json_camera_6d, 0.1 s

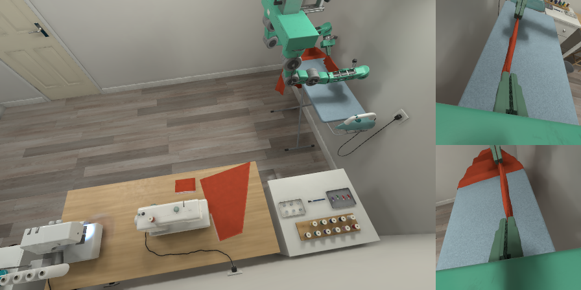R 1057 -650 1584, -12 -43 89, 98 -17 5, 2. L 1023 -820 1677, 16 98 12, -98 17 -5, 2. Base. Camera 1377, -4 -47 -88
{"right": {"position": [1.057, -0.650, 1.584], "rotation": [-0.135, -0.884, -0.447, 0.983, -0.175, 0.050], "gripper": 0.002}, "left": {"position": [1.023, -0.820, 1.677], "rotation": [0.070, 0.106, -0.992, -0.984, 0.169, -0.052], "gripper": 0.002}, "base": [0.000, 0.000, 0.000]}

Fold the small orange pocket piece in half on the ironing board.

{"right": {"position": [1.058, -0.649, 1.585], "rotation": [-0.135, -0.885, -0.447, 0.983, -0.175, 0.050], "gripper": 0.006}, "left": {"position": [1.023, -0.820, 1.678], "rotation": [0.071, 0.108, -0.992, -0.984, 0.168, -0.052], "gripper": 0.005}, "base": [0.000, 0.000, 0.000]}
